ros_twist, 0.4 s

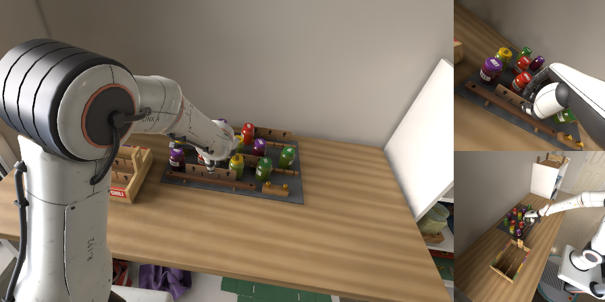R 611 -147 75, 8 0 -100, 100 -4 8, 13, tips 21 49 176, 34 83 177, 9 84 177, -14 57 94, -30 55 85. Base. Camera -43 -206 743, 74 2 -67, 9 -99 7

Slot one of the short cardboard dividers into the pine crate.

twist: {linear: {x: 0.001, y: 0.002, z: -0.023}, angular: {x: 0.00, y: 0.00, z: 0.00}}
gripper: {position: 0.013}
thumb: {thumb_x: 0.000, thumb_y: 0.000, thumb_z: 0.000}
index: {index_x: 0.000, index_y: 0.000, index_z: 0.000}
middle: {middle_x: 0.000, middle_y: 0.000, middle_z: 0.000}
ring: {ring_x: 0.000, ring_y: 0.000, ring_z: 0.000}
little: {little_x: 0.000, little_y: 0.000, little_z: 0.000}
cmd_vel: {linear: {x: 0.000, y: 0.000}, angular: {z: 0.000}}
